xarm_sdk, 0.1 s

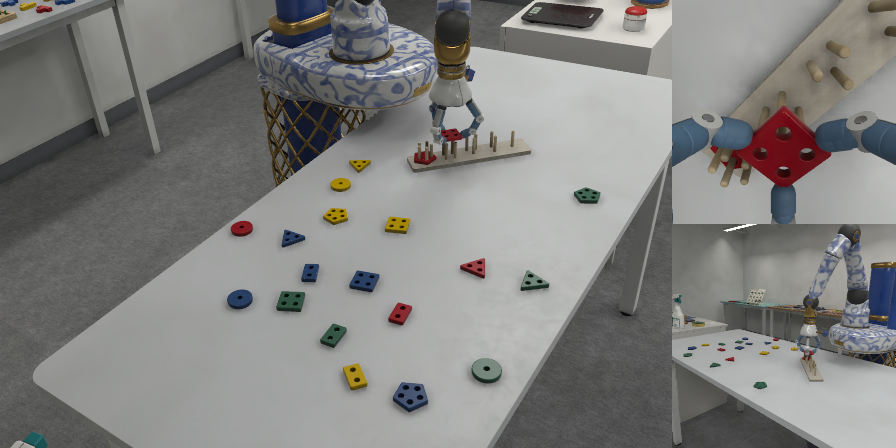R 371 -31 64, 0 -1 -100, 96 -28 0, 47, tips 0 -31 136, 27 16 134, -28 15 134. Base. Camera 1299 -1120 833, -64 51 -57, 66 75 -7
arm.set_servo_cartesian([371.5, -31.1, 64.2, 180.0, 0.8, 73.8])
arm.set_gripper_position(280)
arm.move_thumb(0.0, -31.4, 136.4)
arm.move_index(26.9, 15.5, 134.0)
arm.move_middle(-27.6, 15.4, 133.9)
base.move(0.0, 0.0, 0.0)

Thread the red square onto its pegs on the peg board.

arm.set_servo_cartesian([370.8, -30.3, 61.0, 180.3, 0.6, 73.8])
arm.set_gripper_position(193)
arm.move_thumb(0.0, -24.0, 133.1)
arm.move_index(17.1, 10.8, 130.4)
arm.move_middle(-17.3, 9.3, 129.6)
base.move(0.1, 0.0, 0.0)
